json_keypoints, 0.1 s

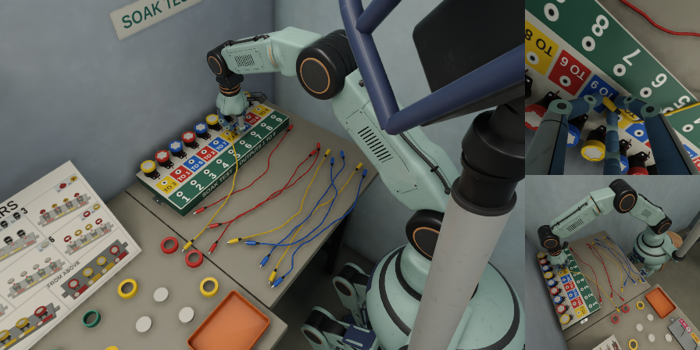R 601 -80 54, 2 -6 -100, -16 99 -7, 17, tips 0 -25 147, 10 6 147, -11 6 147. Base. Camera -1 489 781, 43 -49 -76, -77 -64 -3
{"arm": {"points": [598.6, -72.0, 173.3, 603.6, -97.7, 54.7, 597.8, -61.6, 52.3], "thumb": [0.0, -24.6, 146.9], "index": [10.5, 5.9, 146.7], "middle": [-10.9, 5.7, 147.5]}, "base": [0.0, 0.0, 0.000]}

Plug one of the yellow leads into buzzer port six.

{"arm": {"points": [597.1, -57.4, 172.7, 602.8, -89.4, 56.7, 599.4, -68.3, 52.8], "thumb": [0.0, -20.4, 145.7], "index": [1.6, 1.3, 141.8], "middle": [-3.2, 3.3, 144.4]}, "base": [0.1, 0.0, 0.000]}
